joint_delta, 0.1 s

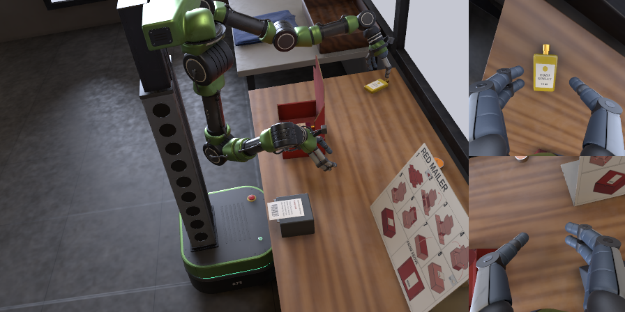R joints 46 -10 138 59 -109 71, 425 -370 150, 62 -13 -77, -20 -98 0, 58, tips 0 -38 146, 12 36 146, -12 37 147. L joints 0 51 45 36 -76 104, 802 167 89, 14 5 -99, 34 -94 0, 72, tips 0 45 145, 12 -44 146, -12 -44 147. Torso joints 558. Base. Camera 115 -1475 1235, 0 74 -67, 98 -13 -15

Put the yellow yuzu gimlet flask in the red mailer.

R504497504503498499501t500499500i500500500m500501500 L500494514499495504499t500500500i500500500m500500500 B516497508
